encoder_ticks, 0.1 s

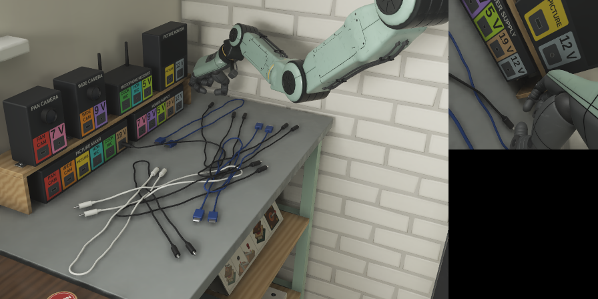R joints 40 44 54 16 -58 -60, 717 -471 50, 7 -40 -91, 99 16 0, 12, tips 22 34 129, 23 77 131, 8 52 90, -14 48 80. Torso joints 625. Base. Camera -47 1004 707, 39 -80 -46, -90 -45 2
2498,2550,2666,2235,1385,1360,12,22,34,129,23,77,131,8,52,90,-14,48,80,625,0,0,2048

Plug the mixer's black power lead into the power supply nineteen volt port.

2500,2556,2645,2239,1399,1352,12,22,34,128,23,76,131,8,53,89,-14,48,79,625,0,0,2048
